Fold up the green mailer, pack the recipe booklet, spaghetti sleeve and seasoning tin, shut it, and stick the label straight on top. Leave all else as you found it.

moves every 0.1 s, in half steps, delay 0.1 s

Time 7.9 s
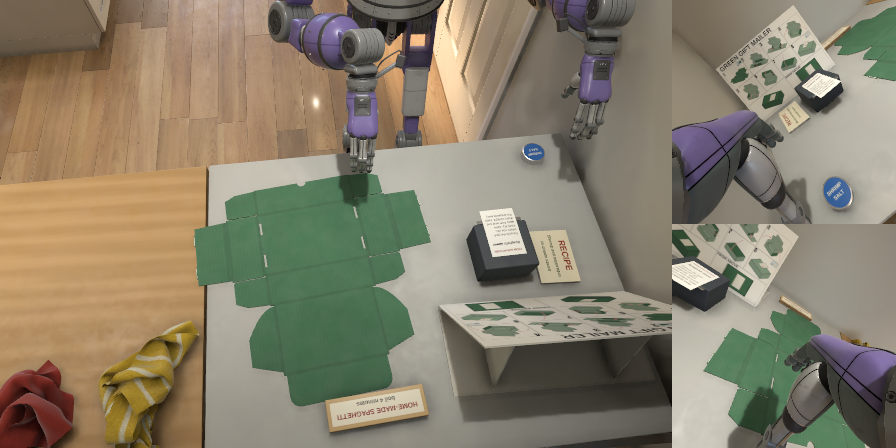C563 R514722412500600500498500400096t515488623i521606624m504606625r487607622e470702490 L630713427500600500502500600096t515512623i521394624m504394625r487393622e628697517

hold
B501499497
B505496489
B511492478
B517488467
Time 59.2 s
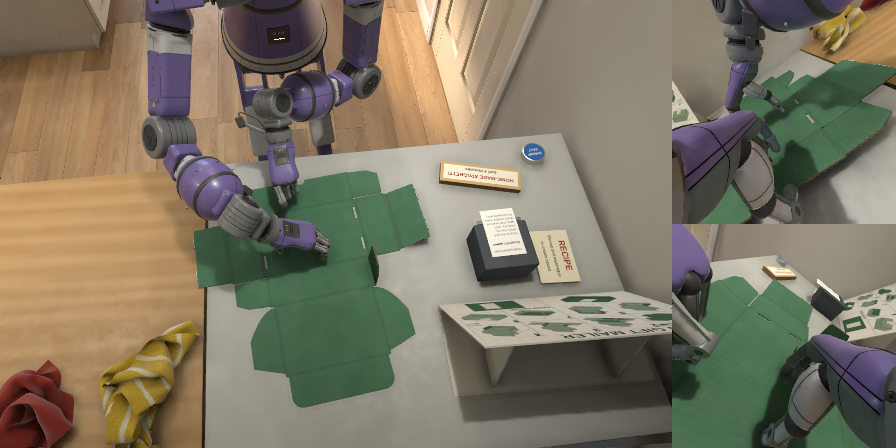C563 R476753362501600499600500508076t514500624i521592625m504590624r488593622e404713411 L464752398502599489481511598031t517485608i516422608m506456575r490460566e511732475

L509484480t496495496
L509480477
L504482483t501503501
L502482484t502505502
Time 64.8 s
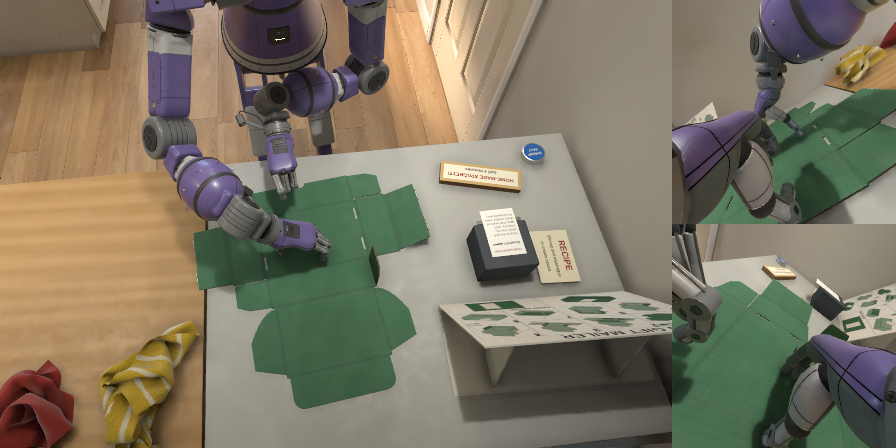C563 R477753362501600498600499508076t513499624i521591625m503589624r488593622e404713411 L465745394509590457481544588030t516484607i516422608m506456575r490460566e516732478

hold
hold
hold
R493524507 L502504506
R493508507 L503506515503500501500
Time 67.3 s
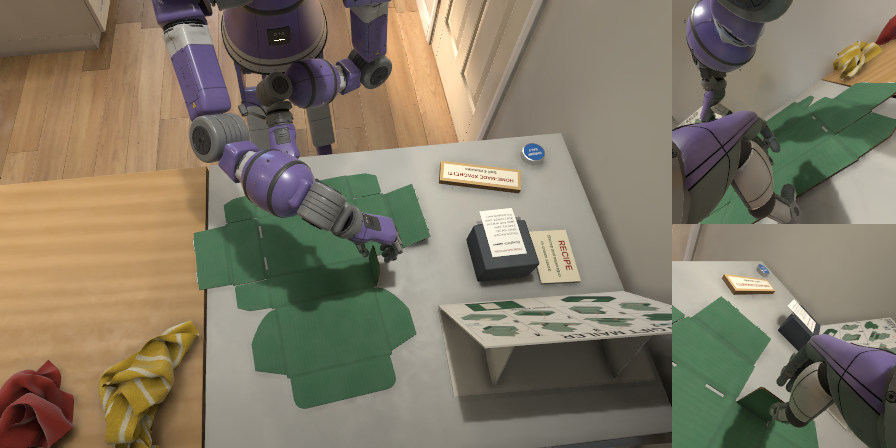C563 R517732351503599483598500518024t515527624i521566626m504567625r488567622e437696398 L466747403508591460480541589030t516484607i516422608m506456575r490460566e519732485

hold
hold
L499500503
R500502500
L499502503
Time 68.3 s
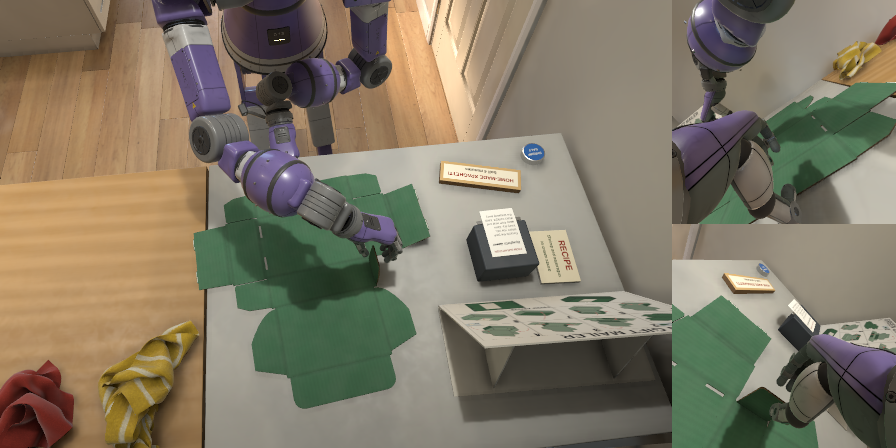C563 R517733351504598483598499518025t515527624i521566626m504567625r488567622e437697399 L465747403508591460480541589030t516484607i516422608m506456575r490460566e519732485

R500554500e495506503 L500500500
R499550498e498506504
R500532500
hold
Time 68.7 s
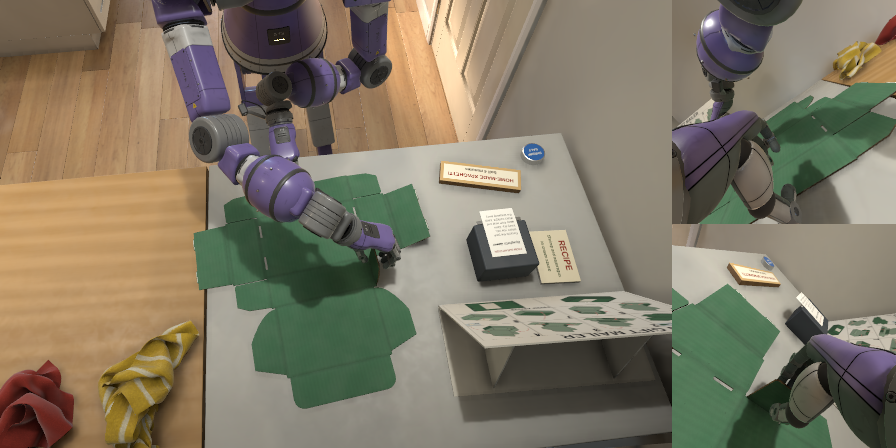C563 R517744351503599483598500518025t515527624i521566626m504567625r488567622e437698400 L465747403508591460480541589030t516484607i516422608m506456575r490460566e519732485

R500500500
Rt500503500i500496500m500497500r500497500
Rt500505500i500494500m500495500r500495500
Rt500505500i500494500m500495500r500495500
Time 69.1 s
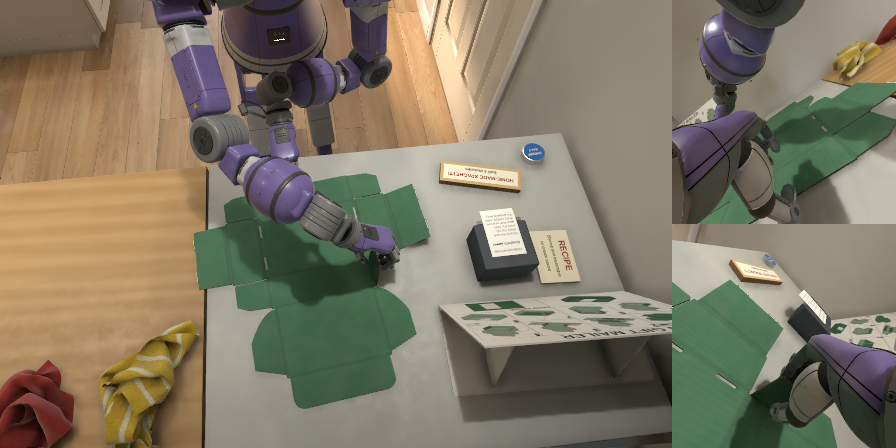C563 R517744351504598483598499518019t515529624i521563626m504564625r488564622e437698400 L465747403508591460480541589030t516484607i516422608m506456575r490460566e519732485

Rt500504500i500494500m500495500r500495500
Rt500504500i500494500m500495500r500495500
Rt500504500i500494500m500495500r500494500
Rt500504500i500493500m500495500r500494500
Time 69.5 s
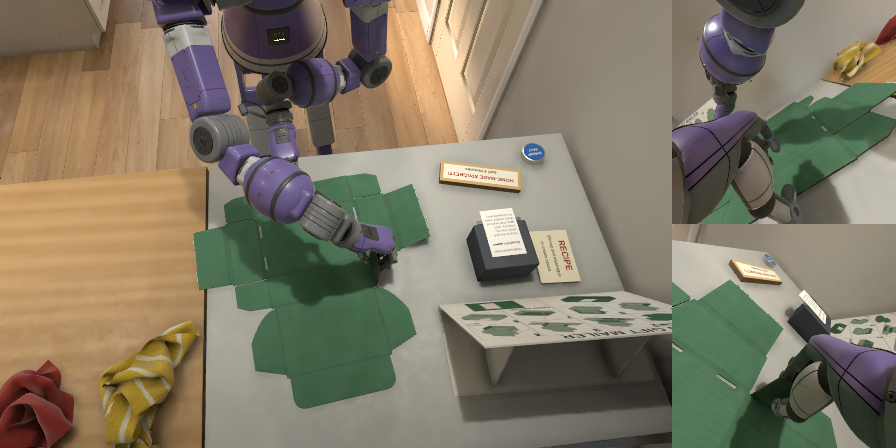C563 R517744351504598483598499518009t515534624i521557626m504559626r488559622e437698400 L465747403508591460480541589030t516484607i516422608m506456575r490460566e519732485

Rt500505500m500494500r500494500
Rt500505500i500496499m500494500r500495500
Rt500501500i500496499m500499500r500496500
Rt501510496i499492497m500499498r500498499
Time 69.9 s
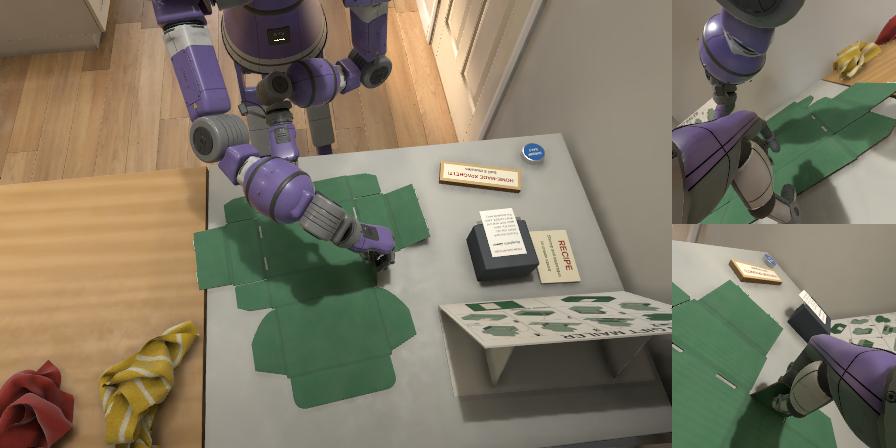C563 R517744352504598483598499518000t515536625i521551626m504552626r487553622e437698400 L465747403508591460480541589030t516484607i516422608m506456575r490460566e519732485

Rt502521491i499489495m500496496r500497498
R500500500t503527488i498485494m500494497r501496498
R500492500503498501500
R500484500
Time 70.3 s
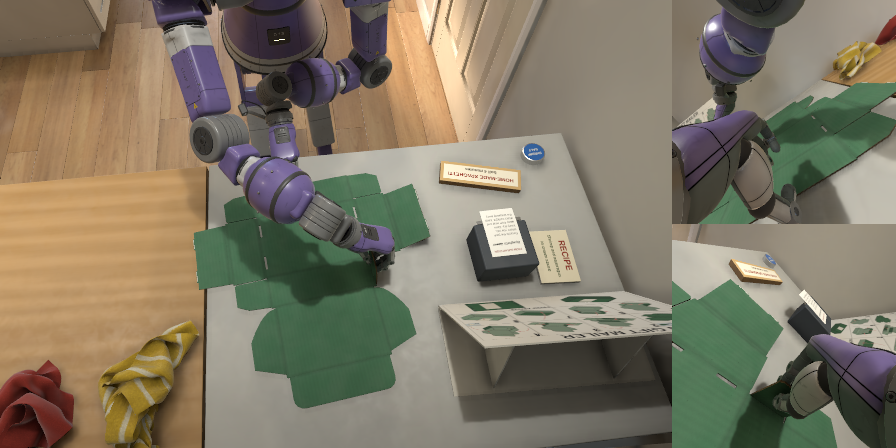C563 R517744352503599484598500518000t515538624i523550626m504551624r488552622e437698400 L465747403508591460480541589030t516484607i516422608m506456575r490460566e519732485

R502482499506500501500i496485493
R500482500506502501500
R500482500506500501500
R502482499506500501500e500482488
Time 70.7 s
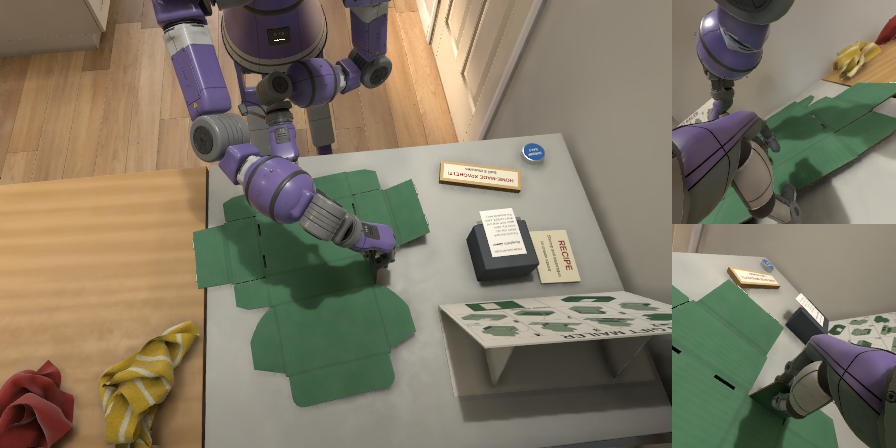C563 R517740352503599487598500518000t516537624i526549625m504551624r488551622e438696399 L465747403508591460480541589030t516484607i516422608m506456575r490460566e519732485

R502482499506500501500e500478486
R499482498506500501500e500480488
hold
R500498500503500501500i493485493
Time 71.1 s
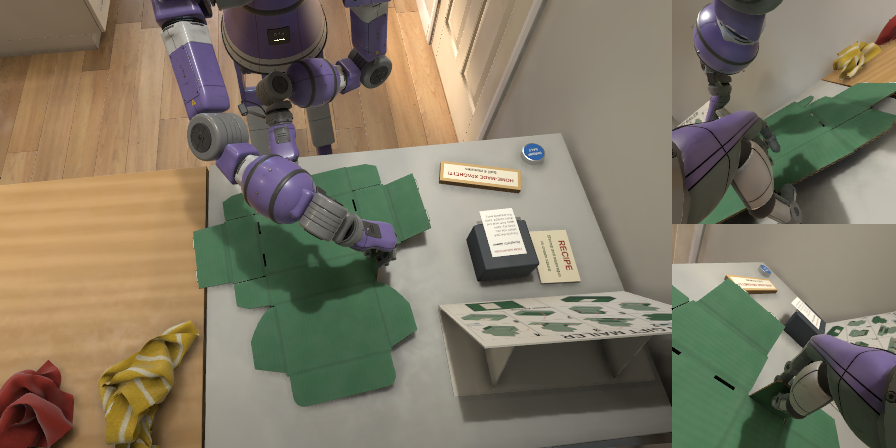C563 R517736351502600490598500518000t516537624i526549625m504551624r488551622e438692396 L465747403508591460480541589030t516484607i516422608m506456575r490460566e519732485

R500500500
hold
hold
hold
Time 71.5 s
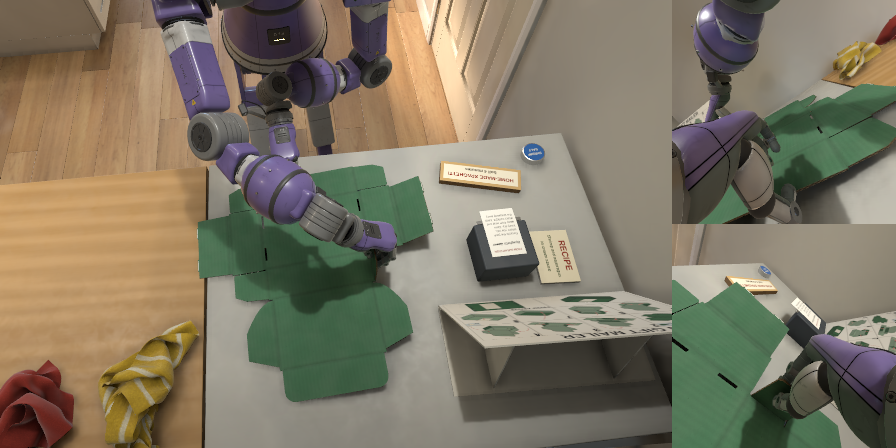C563 R517736351502600491598500518000t516538624i522551626m504551624r488551621e438692396 L465747403508591460480541589030t516484607i516422608m506456575r490460566e519732485

hold
R500498500500498500500t505536481i497476488m501492496r500496498 L498510508504500500500
R500496500500496500500t506542474i496472485m501490494r501495497 L496522512508500502500
R500494500500494500500t506543473i496471484m501488494 L498530508508500502500
R500496500500494500500t506543473 L500530500508500502500
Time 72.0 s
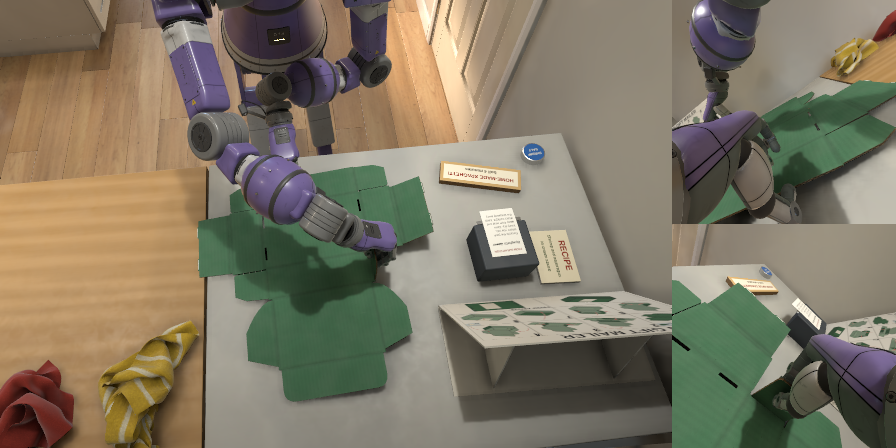C563 R517736351502600491598500520000t516539624i521550626m503550624r488550621e438691396 L465750405508593463480537591030t516484607i516422608m506456575r490460566e518732486

R500496500500494500500t506543473i496470483m502489494 L501518497
R500496500500494500500r500497498 L502506496503500501500
Re498490494 L503500486
R501500502500498500500 L505500475
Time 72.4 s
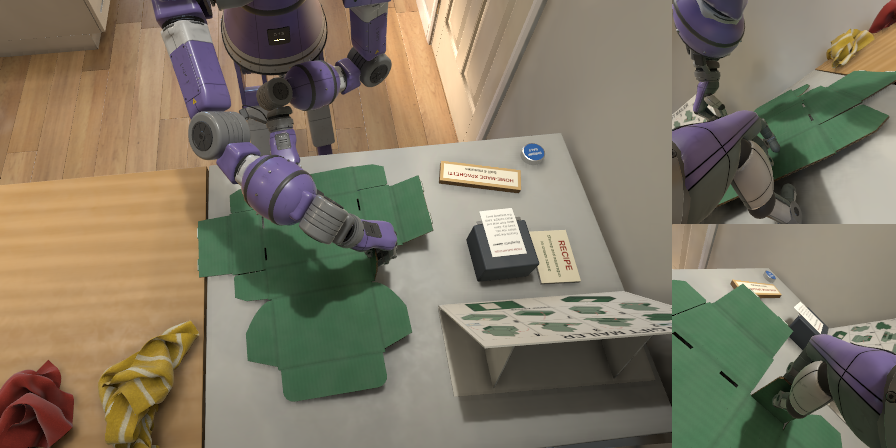C563 R517735351503600491597499525000t516539624i521551626m504550624r488549620e439690395 L465754405507594467480534592030t516484607i516422608m506456575r490460566e518732485

L507500470
L508500469
L508498469e503500475
R500500500 L506500472e504500476
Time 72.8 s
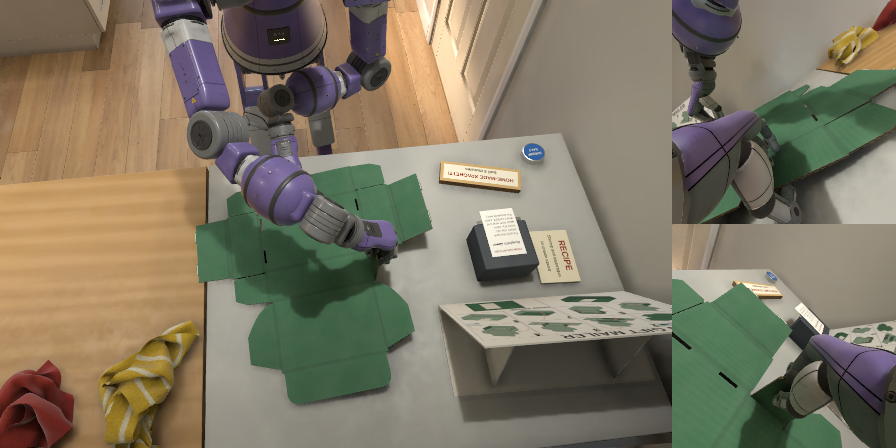C563 R517735351503600491597500525000t516539624i522550626m504550624r488550620e439689395 L467754398507594467480534592030t516484607i516422608m506456575r490460566e518732481

R500510500 L505500482
R500520500
R498526501e500500500
R500526500e499498498
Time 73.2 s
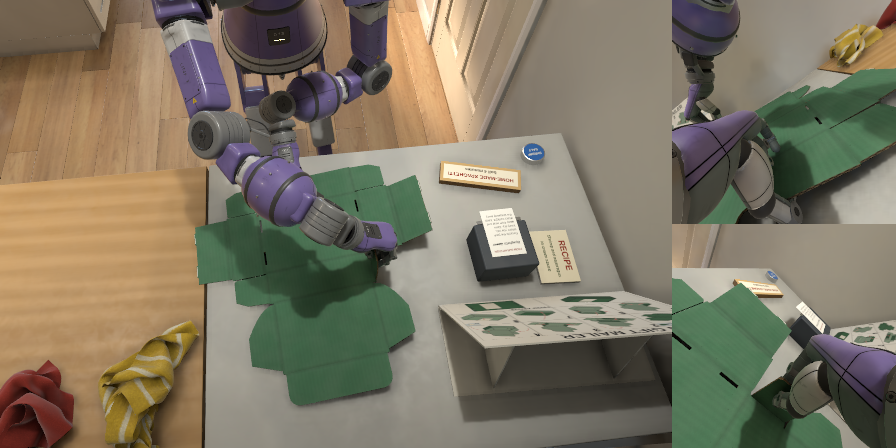C563 R517738351503600491597499525000t516539624i522550626m504550624r488550620e439690395 L467754395507594467480534592031t516485607i516422608m506456575r490460566e518732479

R500526500e499500498 Lt499500500
R499526503t504534482i497477488m501491495r500498499e500502500
R498514501t501513496i499492497m500497499r500499500
R497506499t500499500i500501500m499500500r500501500 Lt499499500
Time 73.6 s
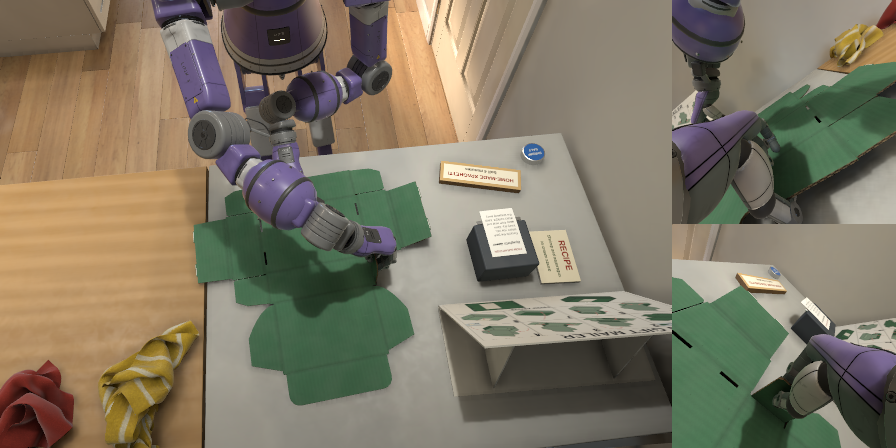C563 R517743351503600491597499525000t516539624i521550626m505550624r488550620e439690395 L467754395507594466480534592031t516485607i516422608m506456575r490460566e518732479

Rt500499500i500501500m499501500r500501500
R500500500t500499499i500502500m500502499r500502500
Rt500499500i500502500m500503500r500503500
Rt500496500i500507500m500506500r500507500
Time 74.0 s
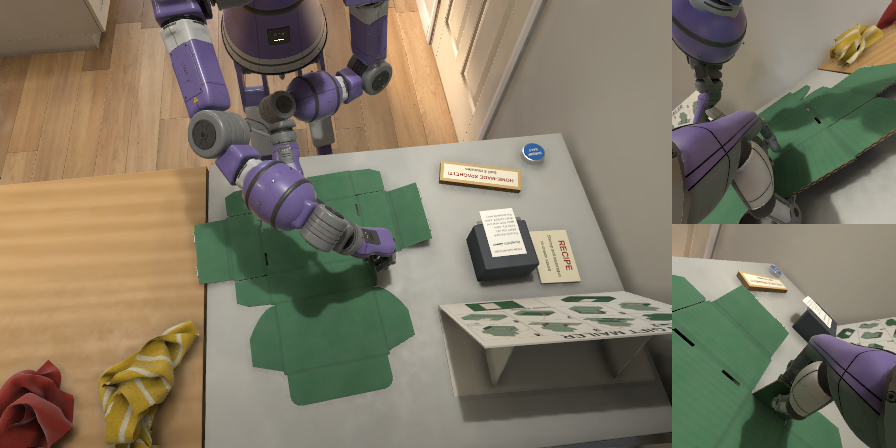C563 R517743351503600491597499525001t516536624i522553626m504552624r488551621e439690395 L467754395507594466480534592030t515484607i516422608m506456575r490460566e518732479

Rt500490500i500513499m500511501r500512501
Rm500511500r500511501
Rt500495500m500508501r500508501
Ri499502500 Lt500500499
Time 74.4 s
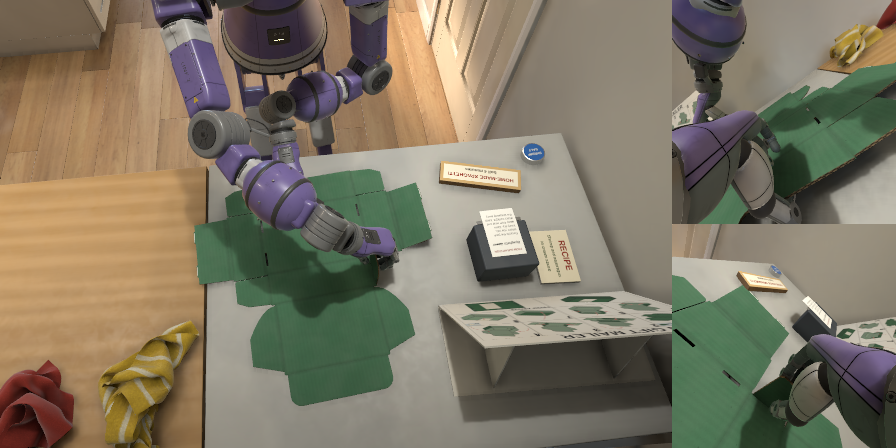C563 R517743351503600491597500525022t515527624i522565625m504564625r488564621e439690395 L467754395507594466480534592030t515484607i516422608m506456575r490460566e518732479

Rr500502500
hold
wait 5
R500492500t499497500i500503500m500503500r500503500 Lt501501500
R500454500t499492500i500509500m500509500r500509500
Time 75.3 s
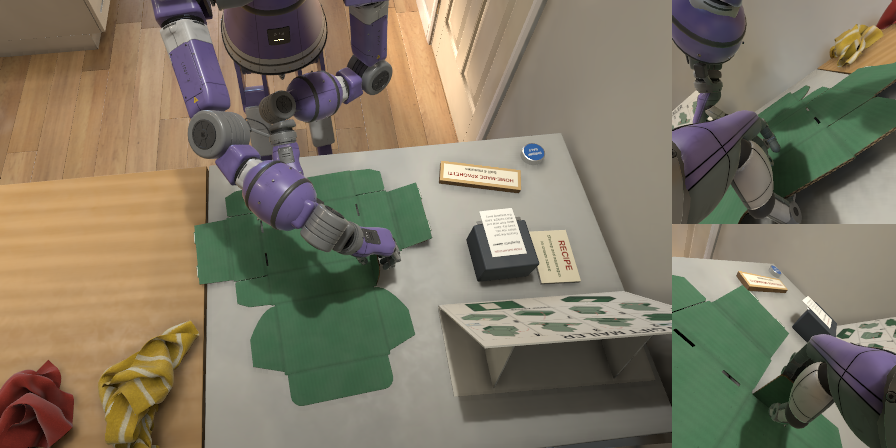C563 R517743351503600491597500525024t516527624i521566625m504566626r487567622e439690395 L467754395507594466480534592030t516484607i516422608m506456575r490460566e518732479

R493418500t500487500i500514500m500514500r500513500
R459436503503502501500t500484500i500516500m500517500r500515500
R422474505506506501500t500482500i500517500m500517500r500517500
R402500506506508501500
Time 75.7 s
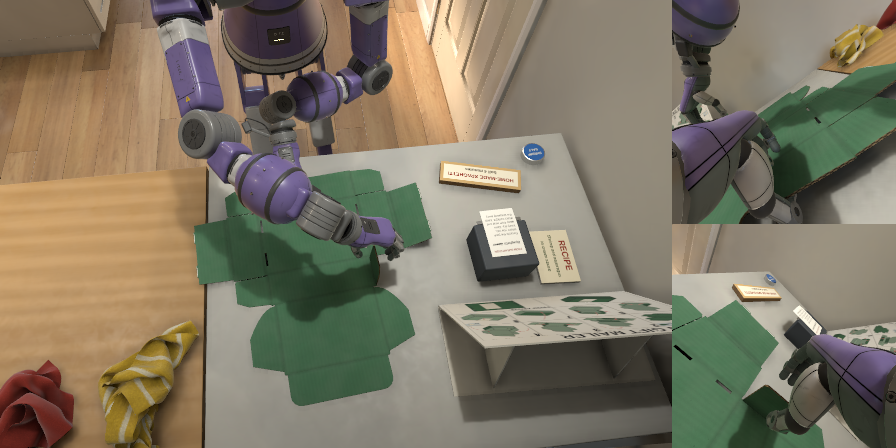C563 R514731352503600491597499525051t515514624i521580625m504581626r487580622e433688393 L467754395507594466480534592031t516485607i516422608m506456575r490460566e518732479

R402502506506508501500
R402502506507508503500 Lt499500500
R403502508507506503500e411510510
R400502507506506501500e412506514
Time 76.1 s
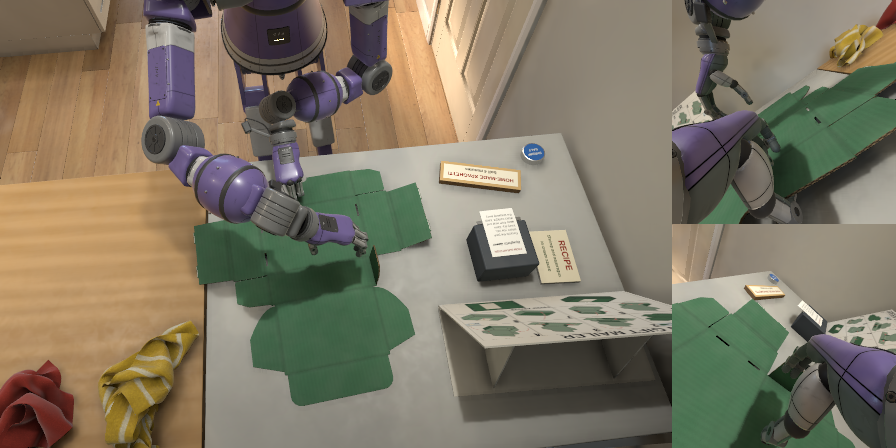C563 R494731354501600494598500519075t515502624i521592625m504592626r487592622e413693394 L467754395507594466480534592031t516485607i516422608m506456575r490460566e519732479

R403502508507506500500e416504518
R407502507506508501500
R423508509507508503500
R458526513
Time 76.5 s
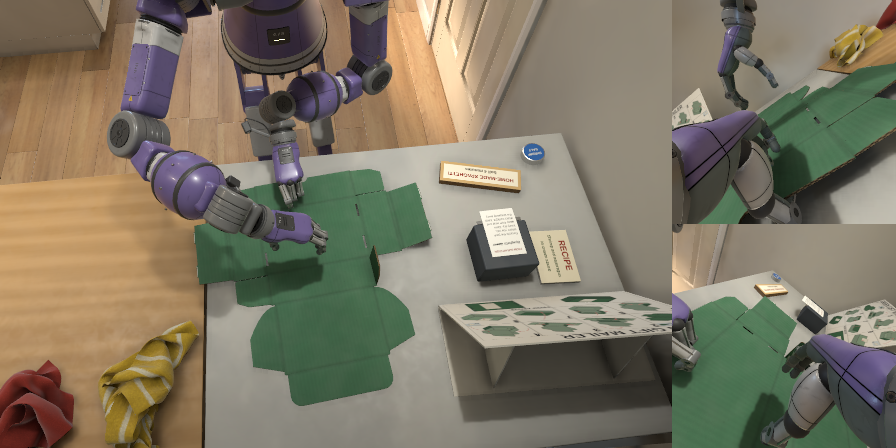C563 R471732356501600498599500513075t515501624i521592625m504592626r487592622e392695399 L467754395507594466480534592031t516485607i516422608m506456575r490460566e518732479

R502546518
R538560523
R552564521
R536552515
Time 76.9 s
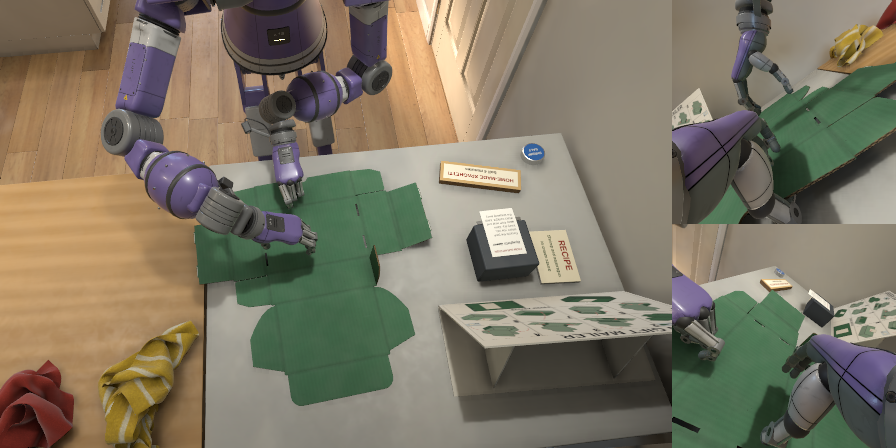C563 R473742360500600500599500512075t515501624i521592625m504592626r487592622e395700402 L467754395507594466480534592031t516485607i516422608m506456575r490460566e518732479

R513538506
R501532502
R500530500
R500526500
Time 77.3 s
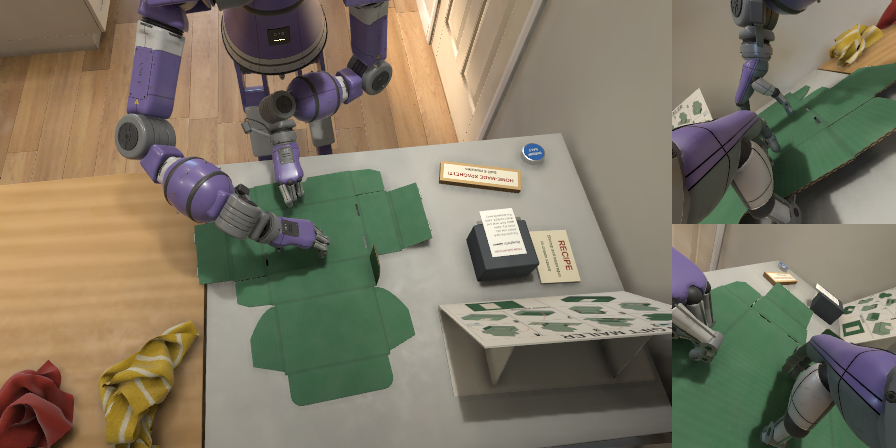C563 R476750361500600500599500512075t515501624i521592625m504592626r487592622e397703403 L467754395507594466480534592031t516485607i516422608m506456575r490460566e518732479

R500520500
R498520501
R497526499t500501500 Lt501499499
R497534499t500502500 L499498498
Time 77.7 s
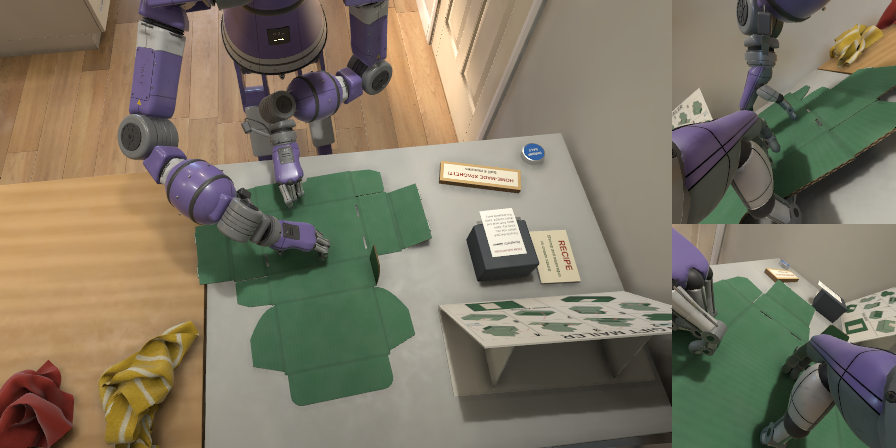C563 R476752361501600500599499512076t515500624i521591625m504591625r487592622e398703404 L467754395507594466480535592031t516485608i516422608m506456575r490460566e519732479

R496538500i500501500m499502500
R496538500t499504501
Rm498503501
Rt499505501i500502500m499503501
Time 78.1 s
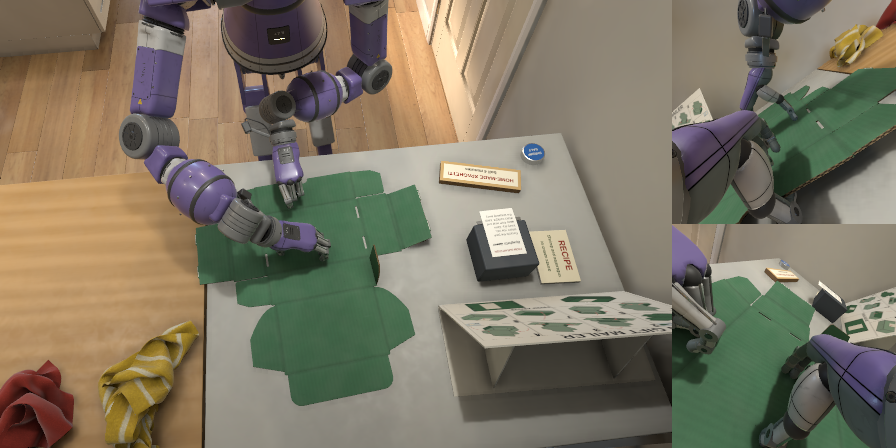C563 R477753361501600499599499512076t516499624i521590625m504590624r487592622e398703404 L467754395507594466480535592031t516485608i516422608m506456575r490460566e519732479

Rt499506501m499504501
Ri499503500 L501496497t500499498
Rt498507501 L508492495507502503500
Ri499503500m499505501 L516488492514504503500
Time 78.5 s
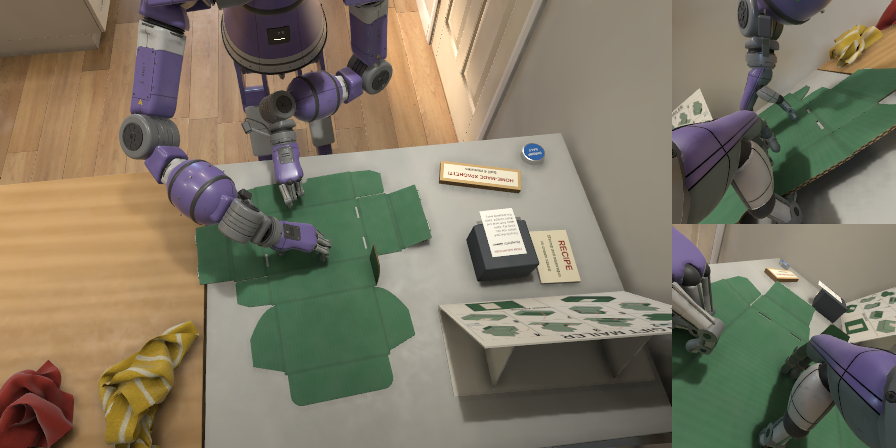C563 R476753361501600499599499512076t516499624i521591625m504591625r487592622e398703403 L468754395506594467481534592030t517484607i516422608m506456575r490460566e519732479

Rt498508501i499503500m499505502 L524478489517504504500
Ri499503500m499504502 L531472485518502503500t498499498
Rt497507500i500503500 L545466481518500503500
Rt497507500 L559466474517500504500t497499498
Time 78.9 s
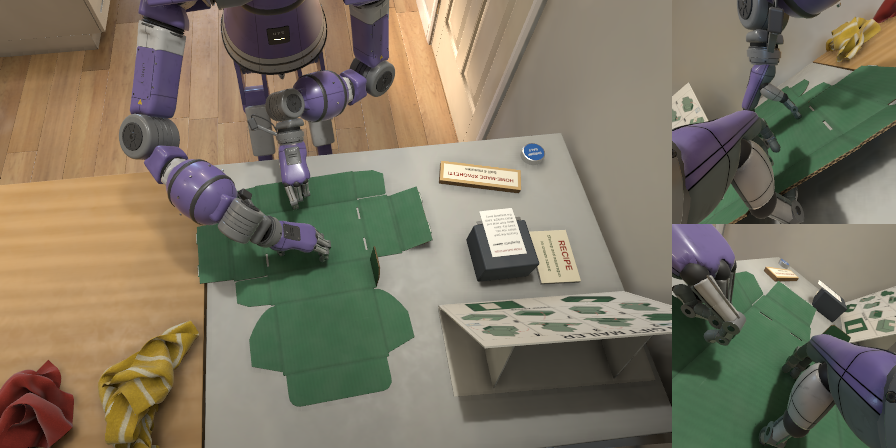C563 R476753361501600499599500511077t516500624i520594625m504592625r487592622e398703403 L473749394504597478482522596030t518484607i516422608m506456575r490460566e521732475

Rt497508500 L575470468517500504500e539490465
Ri500499500m500504502 L575478466517500504500t496500498
Ri500498500 L552486474511500502500
Rt496509501i500498500 L524494485
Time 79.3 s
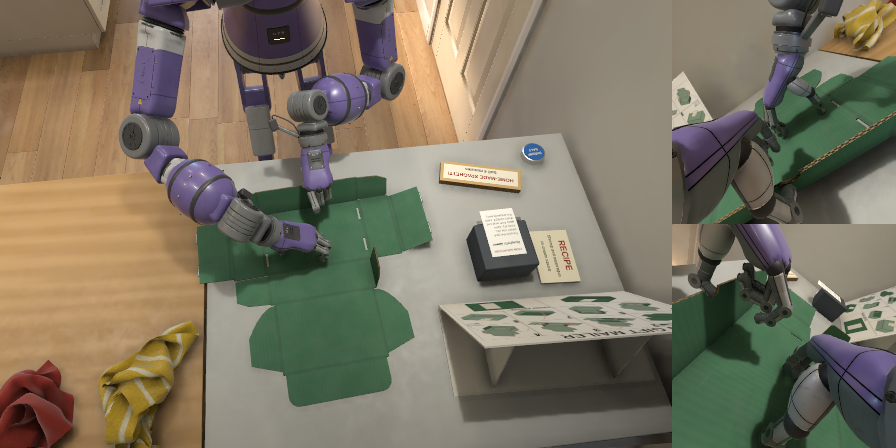C563 R476753361501600499599499511078t516500624i521594625m504592625r487592622e398704404 L485744389502599487481513597030t516484607i516422608m506456575r490460566e527730470

Ri500498500m500505502
R495538503t496510501 L506502494
L511502491
Ri501498500 L538500473502500499500
L565498453502502499500
